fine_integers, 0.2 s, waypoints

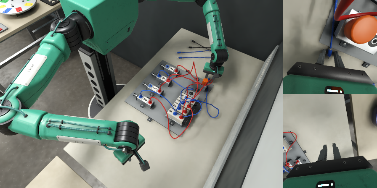R 565 -440 214, 1 1 -100, -12 -99 -1, 20. L 617 287 12, 0 1 -100, -97 -26 0, 29. Base. Camera 731 -589 956, -35 45 -82, 80 60 -1
56550,-44029,21389,-31218,1949,-196,1953,61689,28677,1208,-24913,19079,97,2926,0,0,0

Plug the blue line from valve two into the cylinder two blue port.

56598,-44006,21390,-31227,2122,-114,1888,61512,28776,1104,-24913,19080,116,26,0,-6,-3
